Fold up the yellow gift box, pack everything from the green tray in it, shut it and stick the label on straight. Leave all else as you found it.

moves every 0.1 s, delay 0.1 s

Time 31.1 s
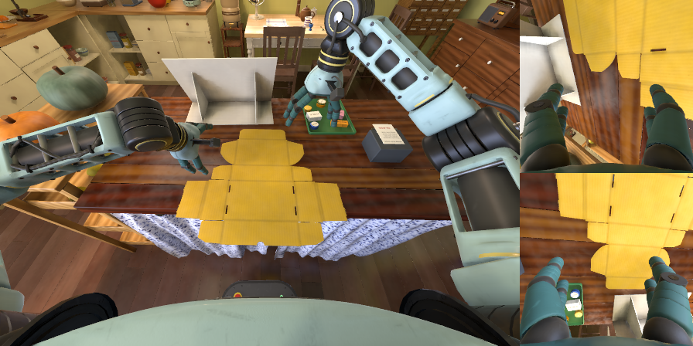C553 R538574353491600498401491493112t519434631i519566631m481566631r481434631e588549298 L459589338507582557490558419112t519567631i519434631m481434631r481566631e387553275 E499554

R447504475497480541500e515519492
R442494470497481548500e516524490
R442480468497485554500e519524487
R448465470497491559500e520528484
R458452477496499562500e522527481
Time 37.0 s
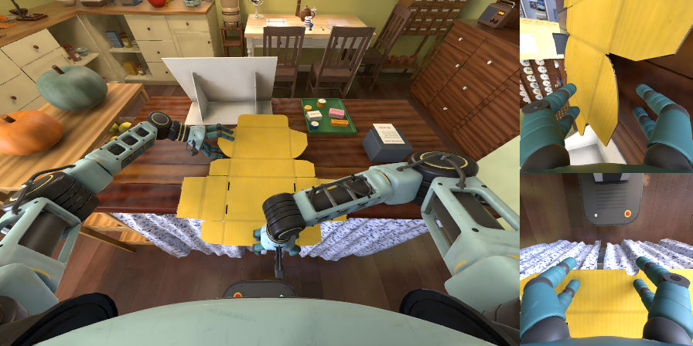C553 R513631282500600500400500503080t519452631i519548631m481549631r481452631e587568296 L471615369584552515449586491080t519548631i519452631m481452631r481548631e405574287 E499554

R500477499501500500500 L518492495509505500500
R500467499507500500500 L506490491512507500500
R500463502516500499500 L501490491513507500500
R500468517526500499500 L500493493509505500500
R501476535532500499500
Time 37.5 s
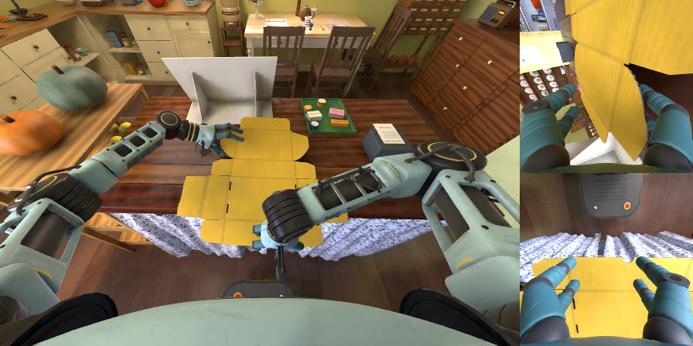C553 R513620283500599512400500503080t519452631i519548631m481548631r481452631e586564297 L478612367586549515449586507080t519548631i519452631m481452631r481548631e406575287 E499554

R502484550535500499500e491478506 L501498498
R502489558536500499500e493479505
R502491561537500499500e493483504
R502494559535500499500e493489503
R502508546528500499500e492498503
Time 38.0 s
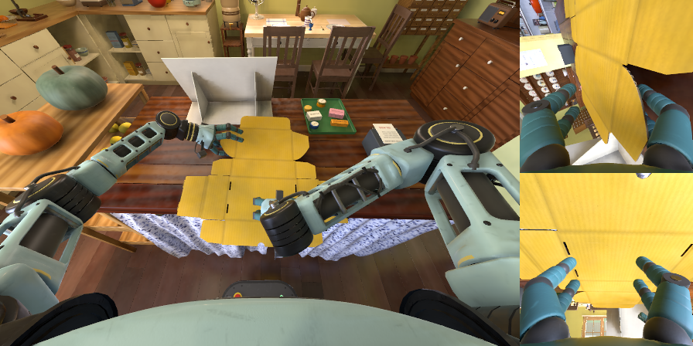C553 R513613307502580560400500503080t519452631i519548631m481548631r481452631e582555300 L478612367586549515449586510080t519548631i519452631m481452631r481548631e405575286 E499554

R502523531520500500500
R502534516
R502535506505500500500
R501526500
hold
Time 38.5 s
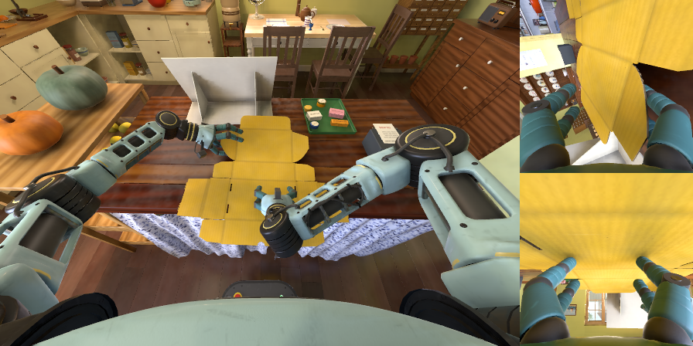C553 R513622319502564577400499504080t518451631i519548631m481548631r481452631e578558301 L478612367586549515449586510082t519549631i519452631m481452631r481548631e405575287 E499554

hold
Ri500501500
Rt502502501 Lt500498501
L501496498502501501500t500497501
Ri500502501 L501483489509505501500
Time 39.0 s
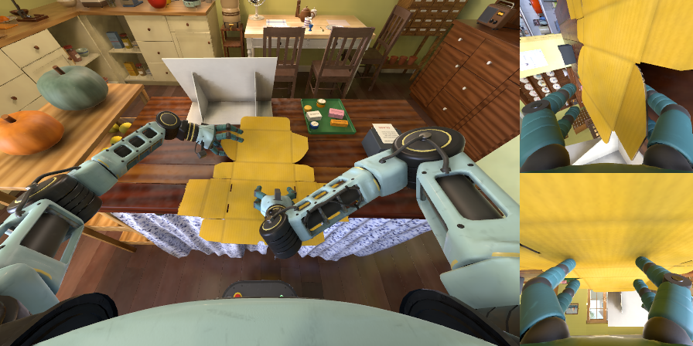C553 R513622319503563578400498505080t517451631i519547631m481548631r481452631e578559302 L478612367586549515449586510082t518550631i519452631m481452631r481548631e405575287 E499554

Rt503502501 L501470478518509501500e476491485
Rt503503501 L500462467524513501500t500496500
L500462460527514501500
Rt504503501 L499468454527514501500
Ri500502501 L499474451526514501500
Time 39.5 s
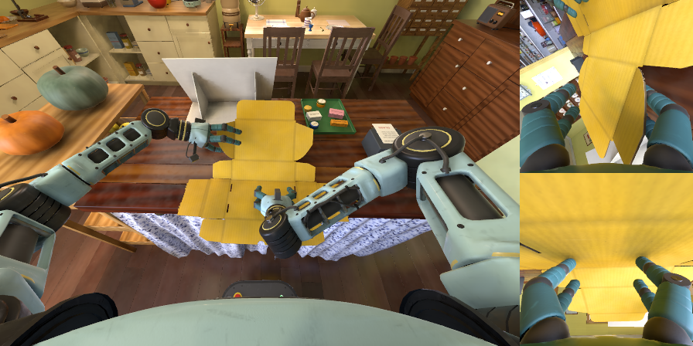C553 R513622319503563577400498505080t517451631i519547631m481548631r481452631e578559302 L478599355587545517452576543082t518549631i519452631m481452631r481548631e395572280 E499554

Ri500503501 L499482448526514501500t500496500
Rt504503501 L499488446526514501500e474490462
Rt505504501 L498496445526513501500t500495500
Rt505504500i500503500 L498503444525513501500
Rt503502500i500501500m500499500r500501500 L498512446525512501500
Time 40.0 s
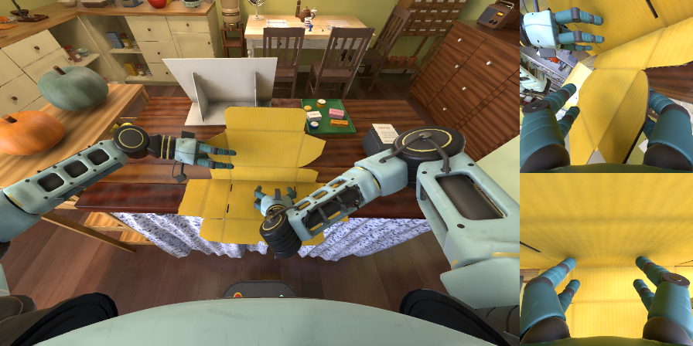C553 R513622319503563578400499504080t518451631i519547631m481548631r481452631e578559302 L477593332590540518462550578081t518549631i519452631m481452631r481548631e383569264 E499554

Rt501505500i500493500m500493500r500507500 L498519448526512501500
Rt501509500i500487500m500486500r500514500 L497526451526512501500
Ri500488500m500488500r500511500 L497527458523510501500t501496501
Rt501507501i500492501m500495500r500504500 L500511484509504500500
Rt502506501i500494501m500503500r500497500 L502490512492498500500
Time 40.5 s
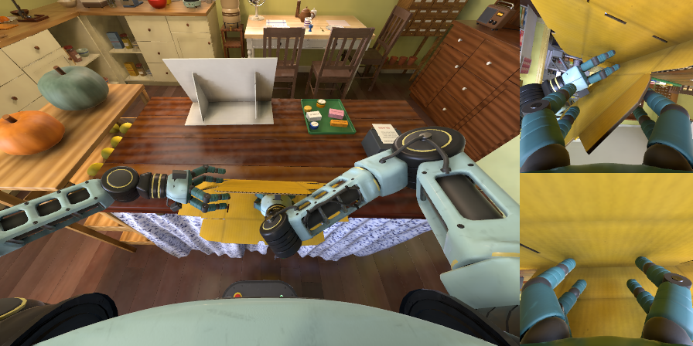C553 R513623320502563578400498504080t517451630i519547631m481537631r481463631e578559302 L475602312592535518476516596080t518548631i519452631m481452631r481548631e376563248 E499554

Rt502505501i500496501m500506500r500495500 L504477536479493499500
R502513500496498498500t502504501i500497501m500506500r500494500 L505474549473490499500
R502513502488498498500t502503501i500498501m500505500r500495500 L506479553473489499500
R503513505479498498500r500496500 L505486553474489499500
R503514506473498499500i500499501m500503500r500497500 L505493551476489499500t500501500
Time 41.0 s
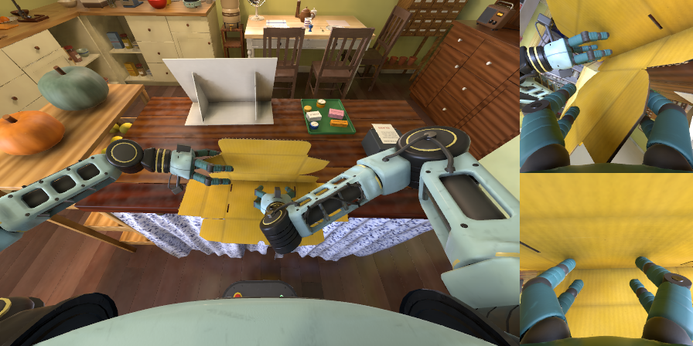C553 R513623320502568573400499505080t517451631i519547631m481543631r481457632e579559302 L477594328591539516466544583077t519545632i519452631m481452631r481548631e380568257 E499554

R503515507471498499500 L504499547478490499500
R502516507471498499500i500499501m500502500r500498500 L504504541480491500500t499502500
R502516507471498500500t501502501 L503506536483491500500
R502517506472499500500 L502508531485492500500t499502500
R502517506472499500500i500499501e499503500 L501509527487492500500e513500519
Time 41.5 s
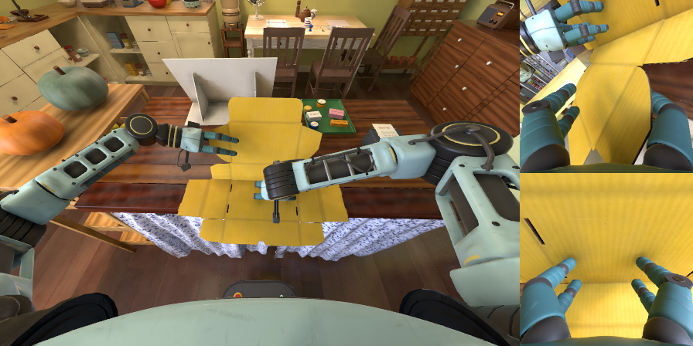C553 R513624322501593537400500504080t518451631i519548630m481546632r481454632e587554300 L478594346589543515457568560079t518547632i519452631m481452631r481548631e389573271 E499554

R502517506473499501500 L501509523489493500500
R502517505475499501500 L501509519490494500500
R502516503483500501500 L502509516491495500500
L502509514492496500500
Rm500501500 L501509513493496500500
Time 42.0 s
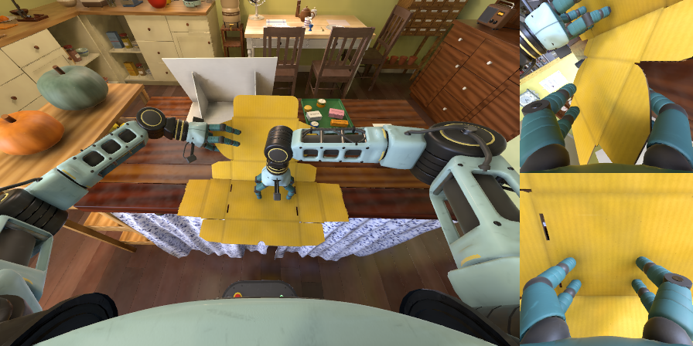C553 R514625324500600500400500503080t518451631i519548631m481546631r481454631e585555300 L478598355588545515453577544080t518548632i519452631m481452631r481548631e394574278 E499554

R502513499500500500500 L500510510494497500500
L492514501496504499500
L484520491498511497500
L478525483500517496500
L476527481501519495500
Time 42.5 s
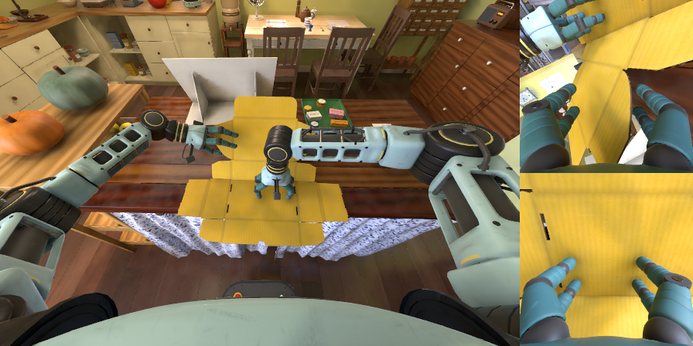C553 R514625324500600501400500503080t518451631i519548631m481546631r481454631e585555301 L475604356590544507457581541080t518548632i519452631m481452631r481548631e398576281 E499554

L477526480501519495500
L478525481500518495500
L485517486500513497500
L493509493
hold
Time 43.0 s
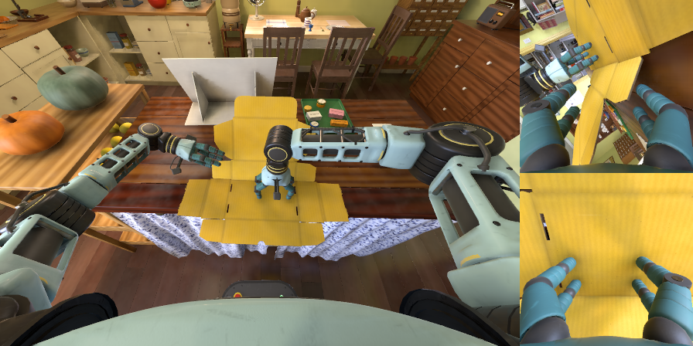C553 R514625324500600501400500503080t518451631i519548631m481546631r481454631e585555301 L465614347592537485474583550080t518548632i519452631m481452631r481548631e401580281 E499554

L501500500500501500500
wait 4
L501501501
L501502502
hold
hold
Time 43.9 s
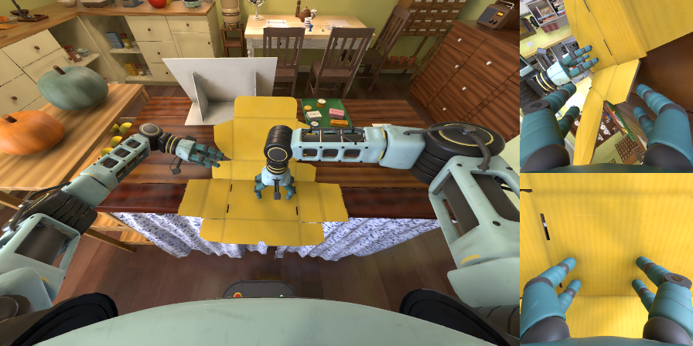C553 R514625324500600501400500503080t518451631i519548631m481546631r481454631e585555301 L465614347591537484475583550080t518548632i519452631m481452631r481548631e402580282 E499554

hold
hold
Le503504500
L502500501e508512498
Le512519497
Le516522496
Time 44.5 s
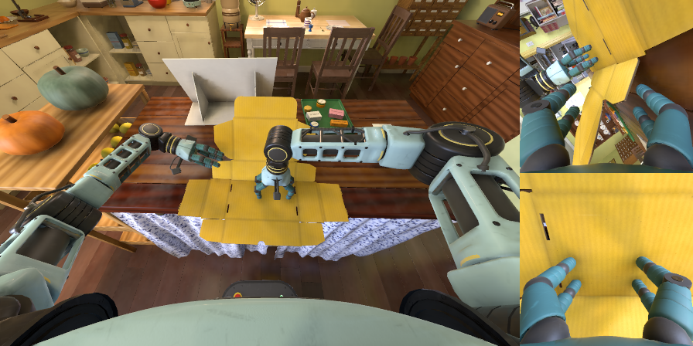C553 R514626324500600501400500503080t518451631i519548631m481546631r481454631e585555301 L465614348591537484475583551080t518548632i519452631m481452631r481548631e403582282 E499554

L501501500e518522496
Le521521497
L502498497e519521495
L505488487499499499500e506520485
L509479475499496499500
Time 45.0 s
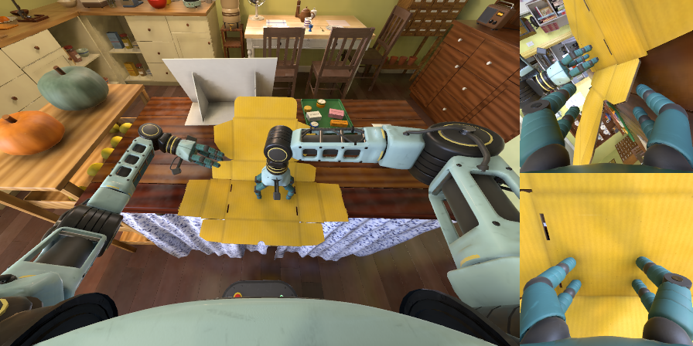C553 R514626324500600501400500503080t518451631i519548631m481546631r481454631e585555301 L466614347592537484475583550080t518548632i519452631m481452631r481548631e411591280 E499554

L515475465503490499500
L523478461509486499500
L533483463518486500500t501499500
L542489470524488501500
L548498480528493501500t501498499
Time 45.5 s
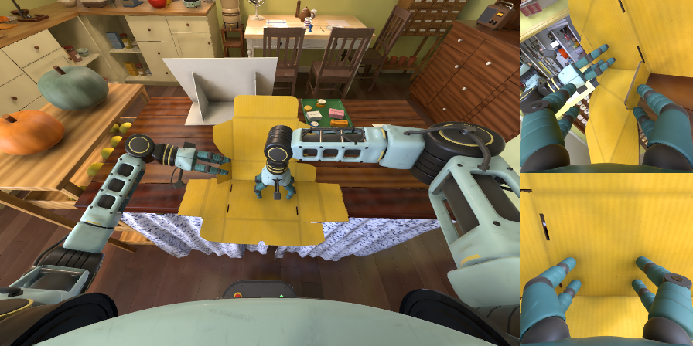C553 R514625324500600501400500503080t518451631i519548631m481546631r481454631e585555301 L474605333592539505465575556081t518549631i519452631m481452631r481549631e404600261 E499554

L547504489526497501500i500502500m500503500r500497500
L533505495518500500500t499500500i500501500m500500501r500497500
L510503499t500501500m500499500r500497500
L474501500i500499500m500499500
L445501499498500500500
